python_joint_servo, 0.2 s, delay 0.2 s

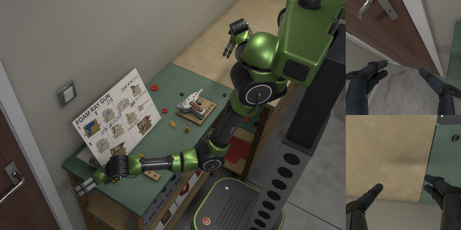R joints 27 -4 128 -32 -86 -127, 421 -459 178, 23 -11 -97, -7 99 -13, 86, tips 0 -52 145, 12 52 147, -12 51 146. L joints 41 9 85 24 -64 35, 555 608 63, 54 67 -52, 30 -72 -62, 65, tips 0 42 145, 12 -41 146, -12 -41 146. Torso joints 708. Base. Camera -116 1025 1281, 35 -59 -73, -84 -54 3
right.servo_j([0.475, -0.068, 2.237, -0.565, -1.504, -2.210])
right.gripper.move(0.086)
right.move_thumb(0.000, -0.052, 0.145)
right.move_index(0.012, 0.052, 0.147)
right.move_middle(-0.012, 0.051, 0.146)
left.servo_j([0.716, 0.158, 1.484, 0.415, -1.124, 0.612])
left.gripper.move(0.065)
left.move_thumb(0.000, 0.042, 0.145)
left.move_index(0.012, -0.041, 0.146)
left.move_middle(-0.012, -0.041, 0.146)
torso.move(0.708)
base.move(0.000, 0.000, 0.000)

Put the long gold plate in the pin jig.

right.gripper.move(0.087)
right.move_index(0.012, 0.051, 0.147)
left.servo_j([0.655, 0.261, 1.443, 0.465, -1.195, 1.488])
left.gripper.move(0.066)
